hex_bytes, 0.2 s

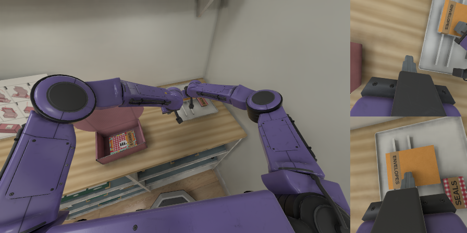R 67 582 637, -19 79 58, 95 0 32, 0. L -38 533 453, -15 90 42, 95 0 32, 0. Base. Head -8 52. Camera 1449, 0 79 62, 100 0 0

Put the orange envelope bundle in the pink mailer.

6B18087247FE6A0806FF3800800800800800800FF5800800800800800
